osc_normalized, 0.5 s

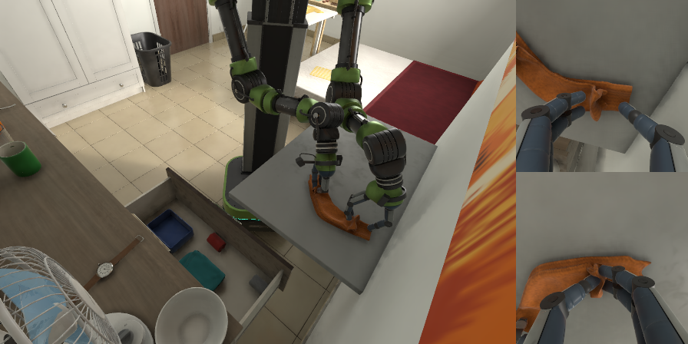R 554 130 873, 0 9 -100, -100 -4 0, 0, tips 0 -10 145, 12 4 146, -12 4 146. L 685 225 888, 8 -20 -98, 55 83 -12, 46, tips 0 32 145, 12 -31 146, -12 -31 146. Base. Camera 1072 -115 1487, -68 6 -73, 1 100 7

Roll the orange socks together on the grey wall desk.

[0.000, 0.000, 0.000, 0.000, 0.000, 0.000, 1.00, 0.000, 0.000, 0.000, 0.000, 0.000, 0.000, 0.000, 0.000, 0.000, -0.006, 0.000, 0.022, -0.004, -0.008, 0.000, 0.27, 0.000, 0.000, 0.000, 0.000, 0.000, 0.000, 0.000, 0.000, 0.000, 0.000, 0.000, 0.000]
